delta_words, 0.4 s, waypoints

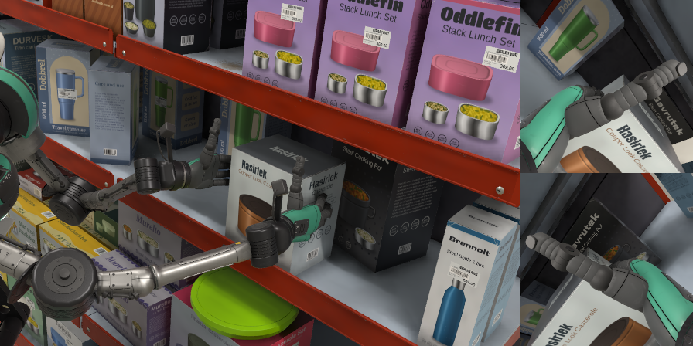R 122 546 1104, -19 5 98, 98 10 19, 81, tips 123 19 41, 22 113 121, 4 118 123, -13 113 120, -29 103 103. L 25 544 1200, 99 6 -15, -14 -10 -99, 82, tips 123 -19 41, 21 -114 120, 4 -118 123, -13 -113 119, -29 -103 103. Camera 1832, 4 41 91, 100 -10 0

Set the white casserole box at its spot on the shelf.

R left 20 up 4 away 16 tipaway 0 close 8t501500500i500501500m500494503r501495502l501501499 L right 16 up 4 near 19 tipaway 0 close 8i501503502m501507502r501505502l501499499
